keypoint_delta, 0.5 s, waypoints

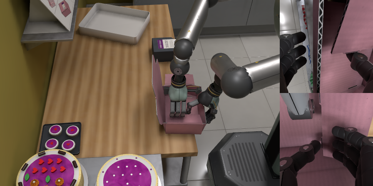R 140 1093 923, -1 99 -14, 3 -14 -99, 18, tips 0 -18 145, 23 18 146, 0 17 146, -23 17 147. L 236 1149 942, -39 91 -10, -92 -39 4, 66, tips 0 42 145, 23 -41 147, 0 -41 147, -23 -41 146. Base. Camera 1992, -1 73 69, 100 2 0

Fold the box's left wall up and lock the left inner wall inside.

R500500500499501505500500496t500499500i500500500m500501500r500501500 L522470459477477545475499555t500500500i500499500m500499500r500501500 B500500500
